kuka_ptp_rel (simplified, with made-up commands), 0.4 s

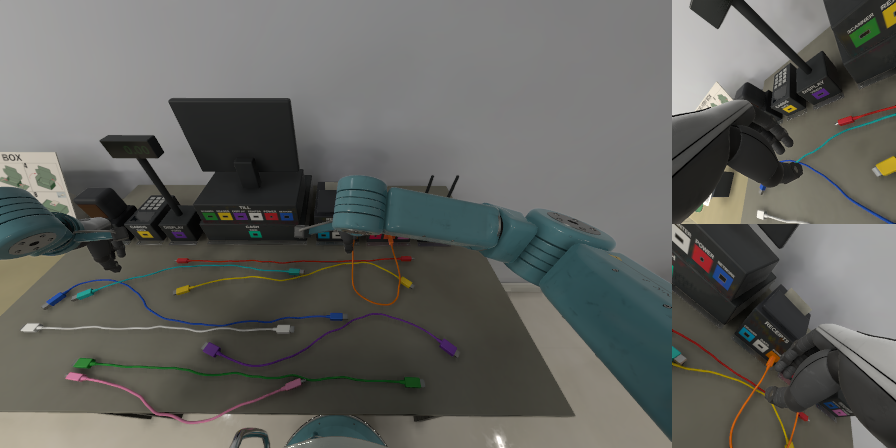R joints 77 18 -77 112 37 -105 84, 475 -31 126, 0 -3 -100, 100 -7 0, 25, tips 16 27 124, 21 66 126, 4 67 126. L joints 16 82 -13 124 45 -83 65, 424 464 127, -8 13 -99, -86 -51 0, 24, tips 15 -27 124, 21 -66 125, 4 -67 125. Torso joints 311. Base. Head 0 46. Camera 147 -1 518, 70 0 -72, 0 -100 0

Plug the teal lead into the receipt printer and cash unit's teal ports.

R: PTP_REL {A1 -0.07, A2 0.38, A3 0.08, A4 0.29, A5 0.03, A6 0.13, A7 -0.03}
R: GRIP(24.7)
L: PTP_REL {A1 0.60, A2 -0.56, A3 -0.16, A4 0.27, A5 -0.26, A6 -0.83, A7 -0.17}
L: GRIP(24.0)
SET_base({forward -10.3, left 103.7, turn_left -0.32})
